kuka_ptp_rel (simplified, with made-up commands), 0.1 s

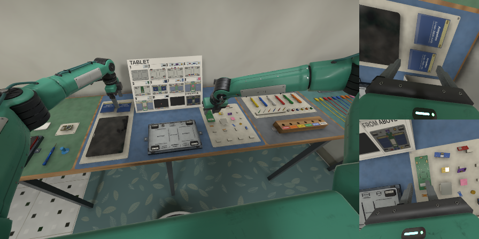R joints 106 45 -125 106 -105 55 66, 629 -248 60, 33 1 -94, 2 -100 -1, 34. L joints 88 21 -99 44 96 -82 -68, 796 258 65, -1 0 -100, 100 -1 -1, 98. Torso joints 592. Base. Camera 132 -12 574, 67 -10 -74, -14 -99 0

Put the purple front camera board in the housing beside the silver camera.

R: PTP_REL {A1 -0.23, A2 2.63, A3 -0.01, A4 -0.62, A5 0.34, A6 -0.44, A7 -3.33}
L: PTP_REL {A1 -0.04, A2 0.05, A3 0.01, A4 0.02, A5 0.01, A6 0.05, A7 -0.03}
